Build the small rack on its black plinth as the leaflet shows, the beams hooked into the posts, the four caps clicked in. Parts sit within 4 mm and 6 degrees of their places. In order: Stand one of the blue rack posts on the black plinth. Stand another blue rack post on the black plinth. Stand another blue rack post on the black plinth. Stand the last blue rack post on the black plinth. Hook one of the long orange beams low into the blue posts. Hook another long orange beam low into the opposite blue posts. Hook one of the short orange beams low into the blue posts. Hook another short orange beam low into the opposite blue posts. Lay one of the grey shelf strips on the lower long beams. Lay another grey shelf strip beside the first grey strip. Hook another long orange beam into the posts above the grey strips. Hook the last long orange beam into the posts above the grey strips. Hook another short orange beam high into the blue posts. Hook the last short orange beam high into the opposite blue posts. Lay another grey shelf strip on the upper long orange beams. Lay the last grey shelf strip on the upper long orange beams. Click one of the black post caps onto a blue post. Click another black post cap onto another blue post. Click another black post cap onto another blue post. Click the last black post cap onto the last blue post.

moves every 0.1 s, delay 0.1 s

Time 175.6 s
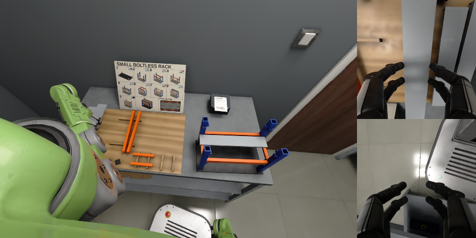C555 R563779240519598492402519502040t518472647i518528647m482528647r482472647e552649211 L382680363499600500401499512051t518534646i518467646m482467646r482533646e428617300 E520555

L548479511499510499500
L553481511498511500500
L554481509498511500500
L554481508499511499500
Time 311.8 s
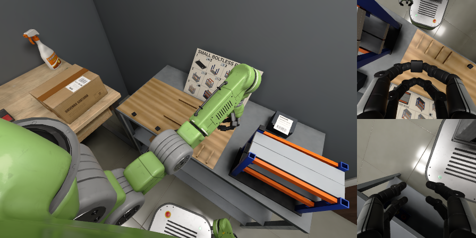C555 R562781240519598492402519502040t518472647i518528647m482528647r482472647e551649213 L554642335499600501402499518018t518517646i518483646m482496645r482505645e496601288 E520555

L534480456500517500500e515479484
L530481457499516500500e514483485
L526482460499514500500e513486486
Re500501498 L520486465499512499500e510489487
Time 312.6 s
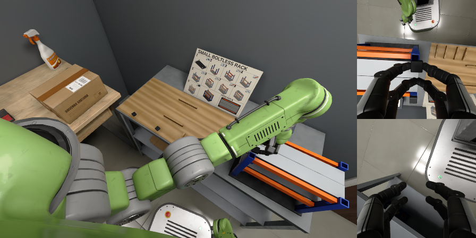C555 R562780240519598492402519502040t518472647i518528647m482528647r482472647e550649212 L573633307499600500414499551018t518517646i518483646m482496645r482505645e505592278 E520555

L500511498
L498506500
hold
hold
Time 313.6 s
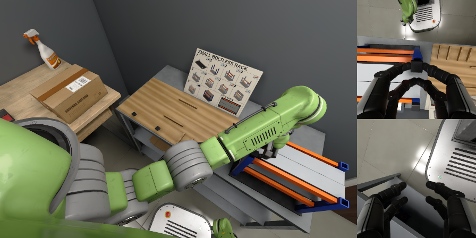C555 R562780240519598492402519502040t518472647i518528647m482528647r482472647e551649212 L573636307500600500414500552018t518517646i518483646m482496645r482505645e505595278 E520555

L498499499
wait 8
L497501498501501500500
L497503497502501499500
L497504498
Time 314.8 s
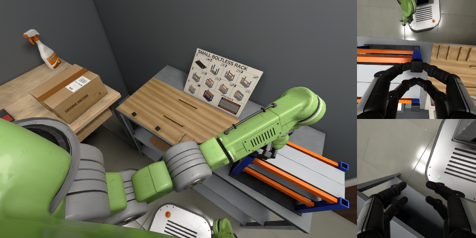C555 R562780240519598492402519502040t518472647i518528647m482528647r482472647e550649212 L573637306500600501415500552018t518517646i518483646m482496645r482505645e504596277 E520555

L498504499
L498505499
L499505499
L499504499
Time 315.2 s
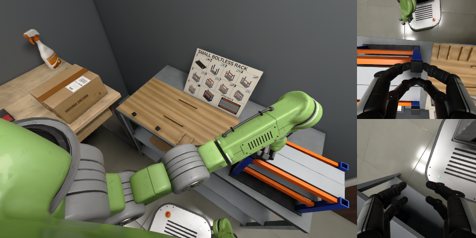C555 R562780240519598492402519502040t518472647i518528647m482528647r482472647e551649212 L573639306501600502415500553018t518517646i518483646m482496645r482505645e504598277 E520555

L498504499
L498507499
L498509500
L498511500
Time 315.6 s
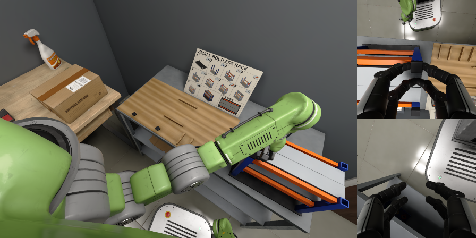C555 R563780240519598492402519502040t518472647i518528647m482528647r482472647e551649213 L573640307501600502415500553018t518517646i518483646m482496645r482505645e504599277 E520555

L498512500
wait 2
L498508499
L498505499
L499502500501500500500
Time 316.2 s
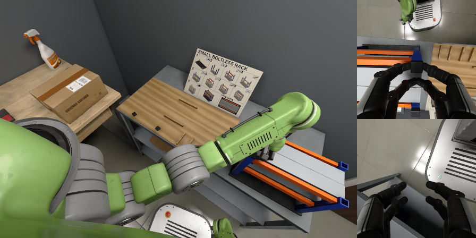C555 R563780240519598492402519502040t518472647i518528647m482528647r482472647e551649213 L573640307501600501415500553018t518517646i518483646m482496645r482505645e504599277 E520555

L499499500
L498497499
L498496499
L498496499
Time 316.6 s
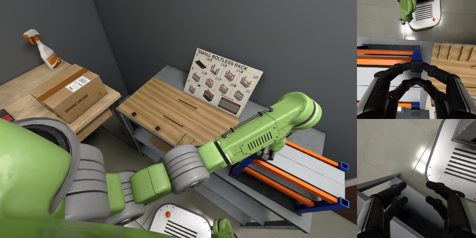C555 R562780240519598492402519502040t518472647i518528647m482528647r482472647e550649212 L572639306501600502415500553018t518517646i518483646m482496645r482505645e503598276 E520555

hold
hold
L499498499
L499500499t500479491i500530485m500527483r500473484
Lt500493497i500511496m500510495r500490495
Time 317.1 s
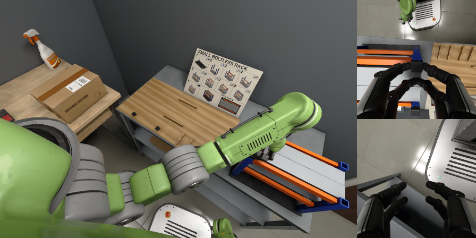C555 R562780240519598492402519502040t518472647i518528647m482528647r482472647e551649212 L573639306501600502415500553018t518517646i518483646m482496645r482506645e503599276 E520555

Lt500501500i500499500m500499500r500501500
Lt500501500i500499500m500499500r500501500
Lt500501500i500498500m500499500r500501500
Lt500502500i500498500m500499500r500501500
Lt500505500i500495500m500493500r500507500
Lt500509500i500492500m500485500r500515500
Lt500506500i500495500m500484500r500515500
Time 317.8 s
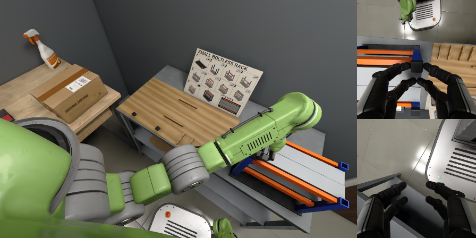C555 R562780240519598492402519502040t518472647i518528647m482528647r482472647e551649212 L573640306501600502415500553029t518523646i518478646m482491646r482511646e504599276 E520555

Lt500502500i500499500
L498498500t500498500m500493500
L498492500t500497500
L498486500i500501500
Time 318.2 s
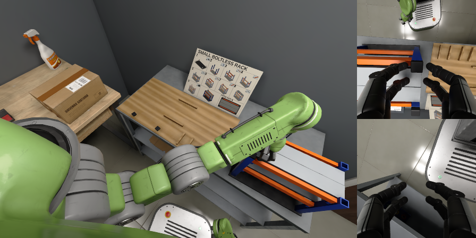C555 R562780240519598492402519502040t518472647i518528647m482528647r482472647e550649212 L572639306501600502415500552035t518526646i518475646m482477646r482524646e504598276 E520555

L496482503500501500500i500503500m500504500r500497500
L492483508500503501500t500495499i500509498m500509498r500491498
L484491519499507501500t500499500i500502500m500502500r500498500
L475499531499511501500i500498501m500497501r500503501
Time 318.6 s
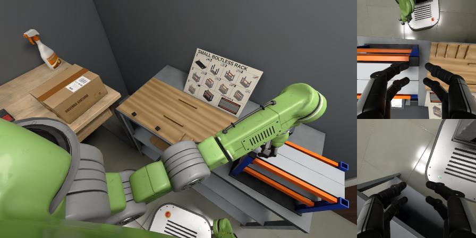C555 R562780240519598492402519502040t518472647i518528647m482528647r482472647e550649212 L570632309501600502417499556027t518523646i518480646m482481645r482519645e502593279 E520555

L466505540499515501500i500495501
L461508545499517501500
L459510545499517501500e483506516
L458511543500518501500e483508515
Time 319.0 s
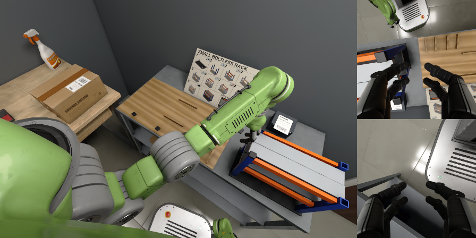C555 R563780240519598492402519502040t518472647i518528647m482528647r482472647e551649212 L556635327500600500432500573031t518523646i518476647m482476647r482524647e495594285 E520555

L456513541501519501500e481508513
L455514540501519501500e482509513
Re500499502 L453515539500518501500e482510513
L452516537500519500500e481507512
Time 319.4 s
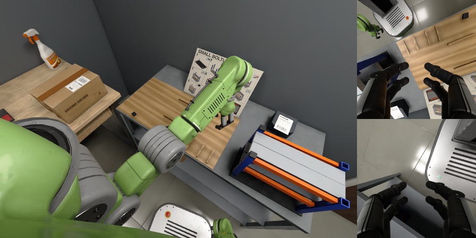C555 R563779240519598492402519502040t518472647i518528647m482528647r482472647e551649211 L537640346499600500455500589031t518523646i518476647m482476647r482524647e486597291 E520555

L452517535501519500500
L451517533501519501500
L449518531501519501500
L449519529501519501500
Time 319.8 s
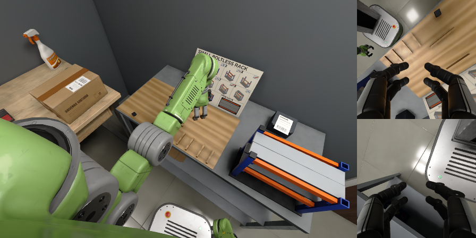C555 R563780240519598492402519502040t518472647i518528647m482528647r482472647e551649212 L516649361499600500482500598031t518523646i518476647m482476647r482524647e478600295 E520555

L448519527501519501500
L448519526501519500500
L447520525501519500500
L446520523501519501500
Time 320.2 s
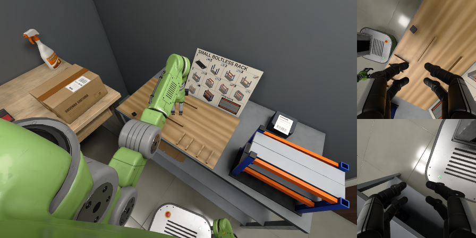C555 R563780240519598492402519502040t518472647i518528647m482528647r482472647e551649212 L493658374499600500511500599031t518523646i518476647m482476647r482524647e470602301 E520555

L445519521501519501500
L445519519501519501500
L444519517501519501500e480510512
Re500500500 L444519515501519501500e479512513
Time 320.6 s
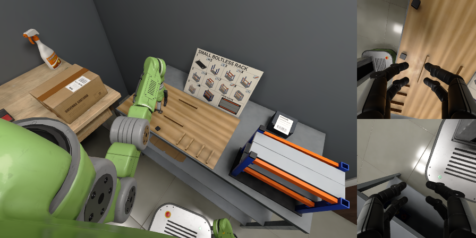C555 R563780240519598492402519502040t518472647i518528647m482528647r482472647e551649211 L469667383499600500539500592031t518523646i518476647m482476647r482524647e461604306 E520555

L447517513501518500500e479507513
L449515512501517500500e479505513
Re500500501 L453514509500516500500e480505513
L458512507500514500500
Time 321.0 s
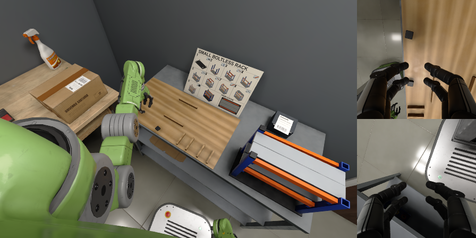C555 R563779240519598492402519502040t518472647i518528647m482528647r482472647e551649211 L445674388499600500563500578031t518523646i518476647m482476647r482524647e452606312 E520555

L468512506501511500500
L477514503501508500500e489506507
Re500500500 L489512501e495510504
L497510499
